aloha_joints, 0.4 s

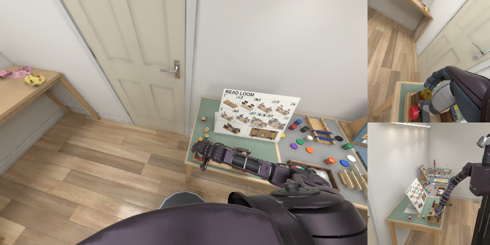R joints 11 49 -56 116 15 -48 35, 357 -119 88, 0 0 -100, 86 51 0, 28, tips 13 19 104, 20 59 105, 5 59 105, -8 36 47, -18 35 43. Torso joints 836. Base. Head -8 55. Camera 121 -13 746, 57 -8 -82, -14 -99 0
[0.187, 0.855, -0.972, 2.032, 0.260, -0.842, 0.611, 0.35, 0.013, 0.019, 0.104, 0.020, 0.059, 0.105, 0.005, 0.059, 0.105, -0.008, 0.036, 0.047, -0.018, 0.035, 0.043, 0.836, 0.000, 0.000, 0.000, -0.141, 0.959]

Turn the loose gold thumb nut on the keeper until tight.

[0.730, 0.949, -1.500, 1.816, 1.287, -0.543, -0.597, 0.39, 0.013, 0.018, 0.104, 0.020, 0.061, 0.105, 0.005, 0.061, 0.106, -0.008, 0.034, 0.053, -0.018, 0.033, 0.047, 0.836, 0.000, 0.000, 0.000, -0.143, 0.958]
